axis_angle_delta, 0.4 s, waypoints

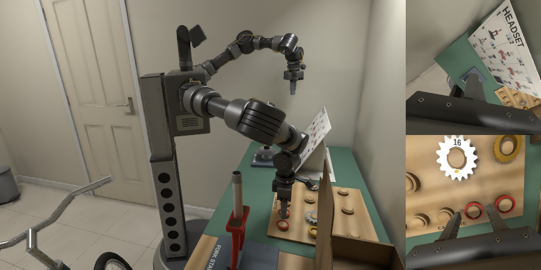R 374 -442 801, 0 0 -100, -42 -91 0, 58. L 631 140 1124, 0 0 -100, 30 -95 0, 0. Base. Camera 79 -1183 1390, 2 94 -33, 100 -5 -8

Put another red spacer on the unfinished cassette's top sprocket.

right position: 0.0 0.0 -0.4; rotation: -0.65 0.13 0.75 0.7
left position: 0.0 0.0 0.0
base: 0.0 0.0 0.0
